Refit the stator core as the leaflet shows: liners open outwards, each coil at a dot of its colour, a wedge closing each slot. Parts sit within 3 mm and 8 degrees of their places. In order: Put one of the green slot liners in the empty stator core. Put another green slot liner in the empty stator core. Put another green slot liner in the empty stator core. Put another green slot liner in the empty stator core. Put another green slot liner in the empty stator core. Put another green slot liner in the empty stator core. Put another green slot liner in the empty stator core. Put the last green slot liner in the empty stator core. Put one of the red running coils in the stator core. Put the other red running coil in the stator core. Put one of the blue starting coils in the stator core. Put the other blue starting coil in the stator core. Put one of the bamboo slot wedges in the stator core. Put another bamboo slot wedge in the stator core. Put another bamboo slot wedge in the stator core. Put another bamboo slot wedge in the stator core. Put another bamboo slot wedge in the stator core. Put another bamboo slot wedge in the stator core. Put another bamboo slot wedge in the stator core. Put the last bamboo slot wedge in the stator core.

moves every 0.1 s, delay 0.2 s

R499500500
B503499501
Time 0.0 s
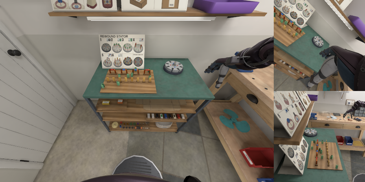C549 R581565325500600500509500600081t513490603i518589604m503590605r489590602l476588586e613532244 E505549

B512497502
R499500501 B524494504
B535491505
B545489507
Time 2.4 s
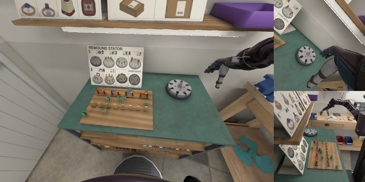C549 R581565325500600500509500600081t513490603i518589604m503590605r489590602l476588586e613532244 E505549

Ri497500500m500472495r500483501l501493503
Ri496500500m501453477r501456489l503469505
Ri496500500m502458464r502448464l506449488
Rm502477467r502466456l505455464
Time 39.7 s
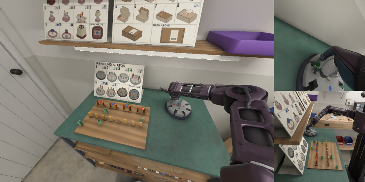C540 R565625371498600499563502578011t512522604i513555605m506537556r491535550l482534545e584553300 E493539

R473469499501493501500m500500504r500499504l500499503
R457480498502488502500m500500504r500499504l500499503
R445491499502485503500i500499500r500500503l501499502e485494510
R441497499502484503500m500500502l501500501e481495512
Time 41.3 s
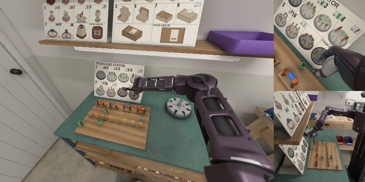C540 R490613371484599499496501600013t512522604i513557606m506536562r491534556l482533550e554551313 E493539

hold
hold
hold
R499500500
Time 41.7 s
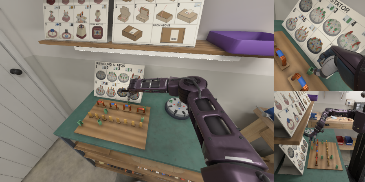C540 R484616371483598498489501599013t512522604i513557606m506536562r491534556l482533550e550553314 E493539

hold
hold
hold
R500510498e497503501
R500520499e496509501
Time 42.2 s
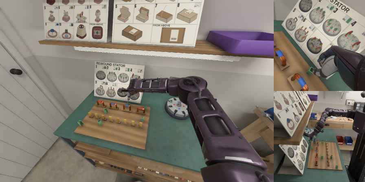C540 R484616371483598498489501599013t512522604i513557606m506536562r491534556l482533550e550554314 E493539

R499524499e496513501
R499521499501500500500e497513500
R499517499
R499512499
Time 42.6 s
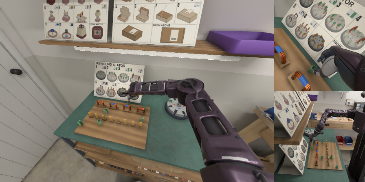C540 R484622371483598498489501599013t512522604i513557606m506536562r491534556l482533550e548556314 E493539

R499507499
hold
hold
hold
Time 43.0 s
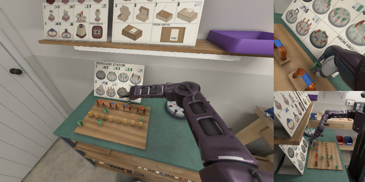C540 R484627371483598498489500599013t512522604i513557606m506536562r491534556l482533550e548559314 E493539

hold
Rt501504501i501494500
hold
Rt500504500
Rt500504499i500495499
R500496499i499499499
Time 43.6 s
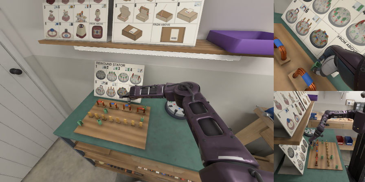C540 R484627371483598498489500599008t512524605i513553606m506536562r491534556l482533550e547559314 E493539

R500489499
R499481499i500499500
R499474499t501503499i501495499
R499469499t501505499i501492498m500500498r500500498l500500498
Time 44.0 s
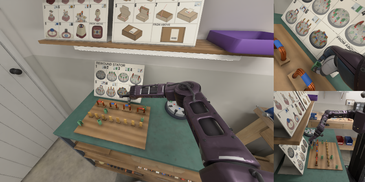C540 R484625371483598498490500599006t512526604i513553605m506536562r491534556l482533550e548558314 E493539

R499467498m500500497l501500498e503478499
R499472499r500500497
R499485499t500507498m500500497l501500498
R499496499r500500498
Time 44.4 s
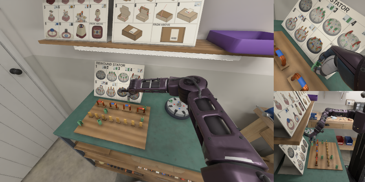C540 R484614371483598498490500599006t513526604i513551605m506537561r491534554l482533548e550552314 E493539

Rm500500497r500500498l500500498
hold
hold
B500499500
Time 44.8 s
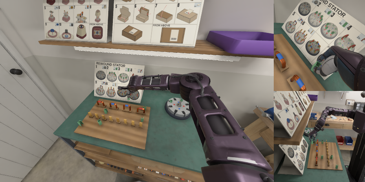C540 R484611371483598498490500599005t512526604i513551605m506537557r492533551l482533546e550550313 E493539

B497491500
Rt501506499r500501499l500501499 B491478500
B486465500
B484458499
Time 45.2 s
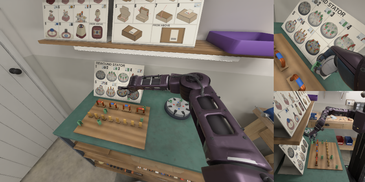C540 R485611371483599498490500599005t512526604i513551605m506537556r492533551l482533546e551550313 E493539

B484458499
B487466500
B493480500
Ri501495499r500501500
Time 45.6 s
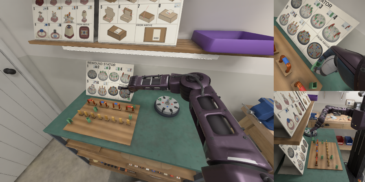C540 R484611371482598498490500599006t512526605i513551605m506537556r492534550l482534545e547550314 E493539

Rt501505499
Ri501496499l500500501
Rt500504499
Rt500503499i500497499m500500501r500500501
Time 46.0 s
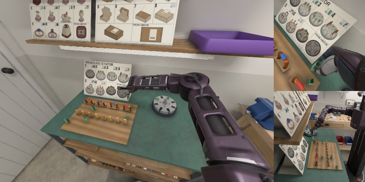C540 R484611371483599498489500599006t513526605i513551606m506537556r492535550l482534545e550550313 E493539

Ri500498499m500500502l501500501
Rr500499502l501500502
Rt501505499i501495499
Rt501506498i501494498r499500500l500499500
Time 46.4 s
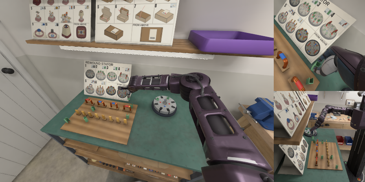C540 R484611371483598498489500599006t513526604i513552605m506537558r492535551l482534546e550550314 E493539

Rm500500499r500500498l500500499
Ri500494498m500500498l500500498
R505499499t500506499r500501498
R518498500498500500500
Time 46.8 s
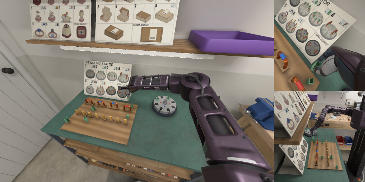C540 R484611371483598498489500599006t513526604i513551605m506537558r492534551l482533546e550550313 E493539

R534497500497500499500
R546497500496499499500
R553497500495499499500e537496489
R555496501494499500500e535496488
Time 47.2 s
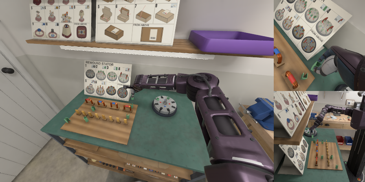C540 R494610371483599496489503599006t512526605i513551605m506537556r492535550l482534545e556549312 E493539

R555496501494499499500
R554496500494499499500
R554496500495500499500
R556497501495500499500
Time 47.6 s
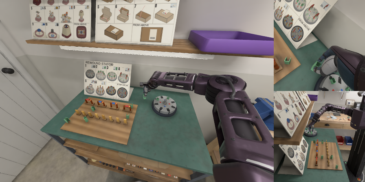C540 R516609372484598488488511599005t512526605i513551605m506537556r492535550l482534545e571548307 E493539

R555496501495499499500
R555496501494499499500e518502488
R555496501494499499500e514501490
R555497501495500499500e512503491
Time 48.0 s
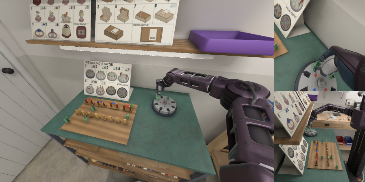C540 R539608372485597480487518598005t512526605i513551605m506537556r492535550l482534545e582550301 E493539

R552502500495500499500e508508495
R546511500495499499500e503510497
R533518500
R515521500499500499500
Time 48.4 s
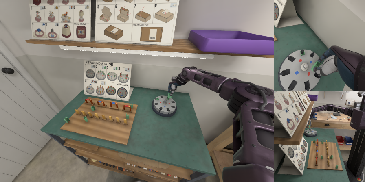C540 R561608373486595473487525596005t512526605i513551605m506537556r492535550l482534545e587552298 E493539

R504517499
R499508499500500499500
hold
hold
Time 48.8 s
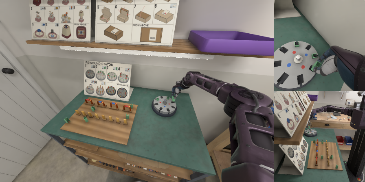C540 R568616373486595471487528595005t512526605i513551605m506537556r492535550l482534545e586556298 E493539

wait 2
R499500498502500500500
R499502497503500501500
R499504497504501501500
R499506497504501501500
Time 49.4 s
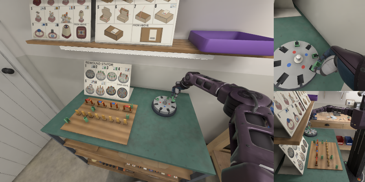C540 R568617373487595471487527595005t512526605i513551605m506537556r492535550l482534545e587557298 E493539

R499506498
R499505500
R499503502
R498501503501500500500
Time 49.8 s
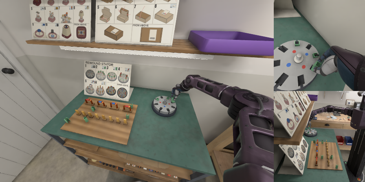C540 R568619372485596476487522597005t512526605i513551605m506537556r492535550l482534545e589558296 E493539

R499500500504500501500
R499500497508500501500
R501501495511500501500
R500503494512500501500
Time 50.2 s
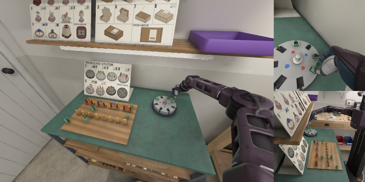C540 R567620373485596478487520597006t512526605i513551605m506537556r492535550l482534545e589559296 E493539

R500505494511500502500
R499506494510500502500
R498507495509500501500
R498508495507500501500
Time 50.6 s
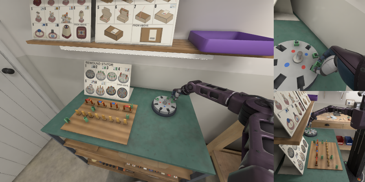C540 R568621372483598493487505599006t512526605i513551605m506537556r492535550l482534545e595559290 E493539

R498507496504500501500
R498506498502500501500
Rt501507498i501495499l500501500
hold
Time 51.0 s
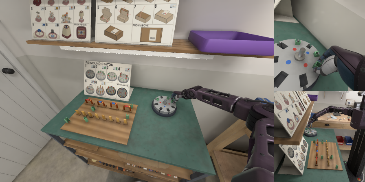C540 R567624370481598502487495599006t512526605i513551605m506537556r492535550l482534545e598561286 E493539

hold
Rt501505499i501495499
Rt500501500i500498500
Rt500499500i500501500
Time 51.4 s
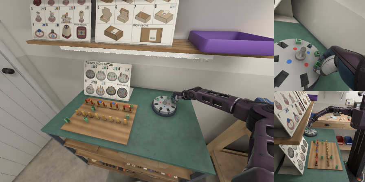C540 R567625370481598503487494599005t512527604i513552606m506537556r491535549l482534545e598561286 E493539

Rt500496500i500503499
Rt500495500i500504499
hold
Rt500496500
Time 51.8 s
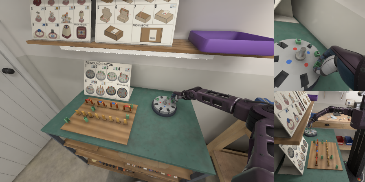C540 R567625371481598503487494599007t512526604i513554606m506537556r491535549l482534545e598561286 E493539

Rt500496500
R499499499t500495501
R499493499
R498484499500499499500
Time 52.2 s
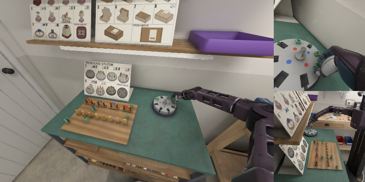C540 R567625370481598503487494599011t513523604i513557605m506537556r491535549l482534545e598561286 E493539

R492473497500497498500t500499500m500500502r500500502l500500501e503486498
R483467494500494497500t500501500m500500504r500498503
R472473490501489494500t500502500m499500505l500500501
R463485487502484492500r500499503l501498503
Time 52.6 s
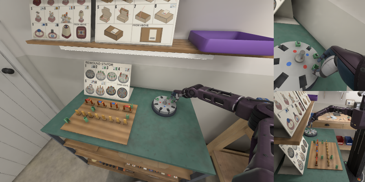C540 R566619370482598502485495599015t512519605i513557605m506537557r491535550l482534545e599558285 E493539

R458495485502482491500
R457498485502482491500m500500501
R456500485503482491500r500500502l500500502
R457500485504482492500l500500501e488494513
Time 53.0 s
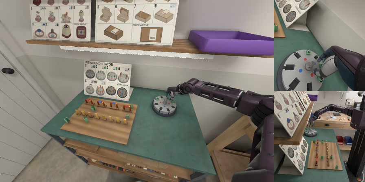C540 R553612366492600502466495594013t513521605i513557605m505536561r492534554l482533548e598554287 E493539

R458501484504482492500
R457500484505481492500
R457501484505482492500
R458500484506482493500
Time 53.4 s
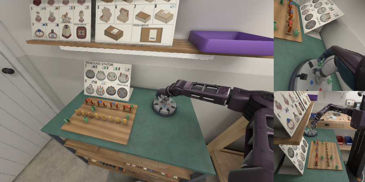C540 R537613360503600507443496582013t513521605i513557605m505536562r492533556l482533550e594553291 E493539

R458500484506482493500
R458500484507482494500e482497514
R457501484507482494500e479495515
R458501484507482494500
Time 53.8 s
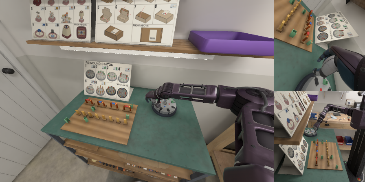C540 R520613354511598517423498564013t513521605i513557605m505536562r492534556l482533550e587553297 E493539

R459500484508482495500
R459500483508482496500
R459502483509483497500
R460504484509483497500
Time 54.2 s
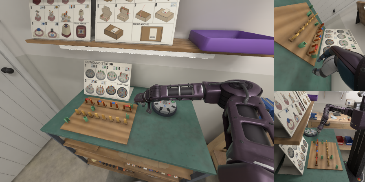C540 R503612348513594530409499542013t513521605i513557605m505536562r492534556l482533550e578550304 E493539

R466506487507485498500
R475508490505489498500
R486506494503494499500
hold
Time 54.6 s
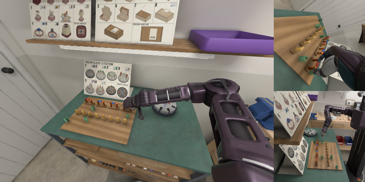C540 R487613343509590544402500520013t513521605i513557605m505536562r492534556l482533550e569553308 E493539

hold
R500500499
hold
hold
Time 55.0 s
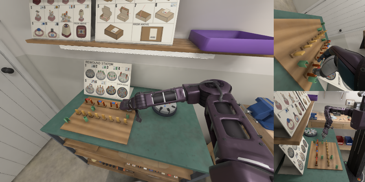C540 R484615342507588546401500515013t513521605i513557605m505536562r492534556l482533550e566554309 E493539

hold
hold
hold
R500500499
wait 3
R499510498
R498520498
R498524498500499500500
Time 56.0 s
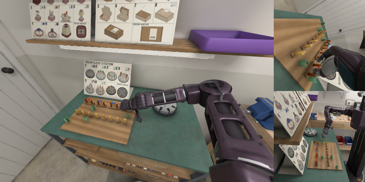C540 R484615342507588546401500515013t513521605i513557605m505536562r492534556l482533550e567554309 E493539

R498522499e498515500
R499518499e498510500
R499513498
R499507499
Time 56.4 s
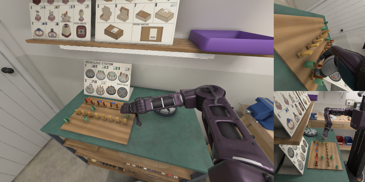C540 R484624342507588546401500514013t513521605i513557605m505536562r492534556l482533550e566561310 E493539

hold
hold
hold
hold
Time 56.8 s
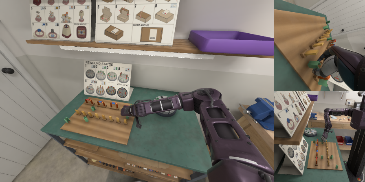C540 R484628342507588546401500514013t513521605i513557605m505536562r492534556l482533550e565564310 E493539

Rt500506500i499497501
hold
Ri500495500
Rt500505499i501494499r500500499
R499495499t500501500i500497500r500501500
R499488499i500497500
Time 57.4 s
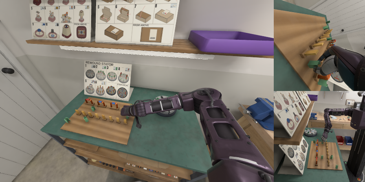C540 R484628342507588546401500514006t513526605i513554606m505536562r492534556l482533550e565564310 E493539

R499478499i500497499
R500468499
R508463504500499499500t500503499i500497499r500499500
R522466513500497497500
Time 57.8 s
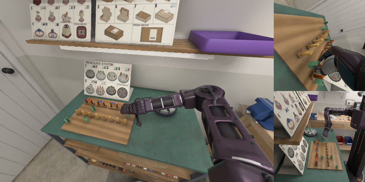C540 R484622342507588546401500514006t512526605i513552606m505536562r492534556l482533550e566560310 E493539

R535476522499496496500
R543486528499495495500t500503499e519469487
R546493530499494494500t500504499i500496499
R547495530499494493500i501496499
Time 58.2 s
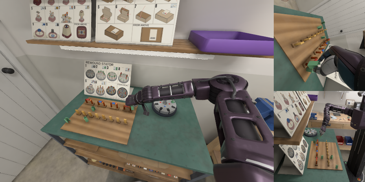C540 R494610348508588546401504510006t512526605i513552606m505536562r492533556l482533550e571548307 E493539

R548496530500494493500
R548497530500494494500
R548497530500493494500
R547497530500493494500t501505499i500496498
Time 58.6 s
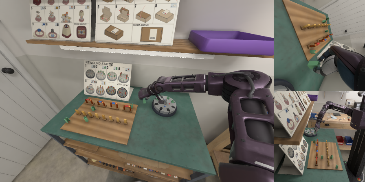C540 R514608361512588547401513501006t512526605i513552606m505536562r492533556l482533550e578542302 E493539

R547496530501493493500
R547496529501494493500e498510503
R544502527501494494500i500497499e494510504
R538512524502495494500t501507498i501494499m500500499r500501499l500500499e490515508
